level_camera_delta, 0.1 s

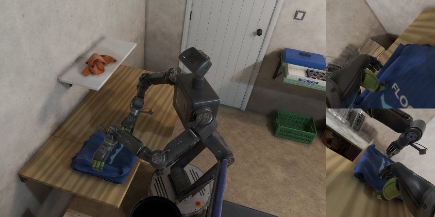R -129 1254 1175, -12 95 -28, -37 -30 -88, 44, tips 15 17 125, 21 77 126, 4 77 125, -13 77 121, -28 78 110. L -268 1246 944, -4 100 -8, 54 9 84, 44, tips 15 -17 125, 21 -77 125, 4 -76 126, -13 -77 122, -28 -79 109. Base. Camera 1327, 5 65 76, 100 -7 0

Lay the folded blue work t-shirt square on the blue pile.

R500508501493500503499t500500500i500500500r500500500l500500500 L500506500502501498501t500500500i500500500m500500500r500500500l500500500 B500500500
